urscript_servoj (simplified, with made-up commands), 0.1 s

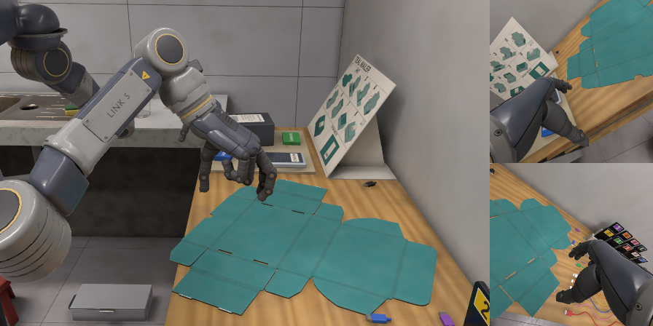R joints 39 78 -61 100 52 -100 51, 534 -180 1001, -4 1 -100, 99 -11 -4, 78, tips 15 -1 124, 24 91 126, 6 94 125, -10 40 67, -21 39 59. L joints 57 49 -56 120 40 -103 24, 451 240 926, -3 1 -100, -100 6 3, 96, tips 15 12 123, 24 -105 124, 6 -106 125, -10 -40 67, -21 -39 59. Torso joints 508. Base. Camera 550 -839 1335, 0 92 -40, 100 0 1
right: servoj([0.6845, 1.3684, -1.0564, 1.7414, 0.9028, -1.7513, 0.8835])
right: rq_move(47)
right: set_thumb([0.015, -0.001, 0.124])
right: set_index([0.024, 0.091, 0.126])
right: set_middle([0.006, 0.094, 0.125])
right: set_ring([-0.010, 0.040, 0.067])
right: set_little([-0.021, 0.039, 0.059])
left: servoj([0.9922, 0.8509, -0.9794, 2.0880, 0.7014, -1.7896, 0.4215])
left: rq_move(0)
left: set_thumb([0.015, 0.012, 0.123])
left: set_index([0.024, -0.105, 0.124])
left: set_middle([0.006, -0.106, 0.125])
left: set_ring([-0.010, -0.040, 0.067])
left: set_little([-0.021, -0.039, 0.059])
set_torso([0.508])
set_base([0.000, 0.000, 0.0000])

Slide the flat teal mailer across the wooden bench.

right: servoj([0.6391, 1.3522, -1.0853, 1.6383, 0.8546, -1.7255, 0.9185])
right: rq_move(102)
right: set_thumb([0.015, 0.011, 0.124])
right: set_index([0.024, 0.080, 0.126])
right: set_middle([0.006, 0.082, 0.125])
right: set_ring([-0.010, 0.040, 0.066])
left: servoj([0.8981, 0.8956, -0.9705, 1.9304, 0.7040, -1.7066, 0.3792])
left: set_index([0.024, -0.106, 0.124])
left: set_ring([-0.010, -0.040, 0.066])
left: set_little([-0.021, -0.038, 0.060])
set_base([0.000, 0.000, -0.0004])
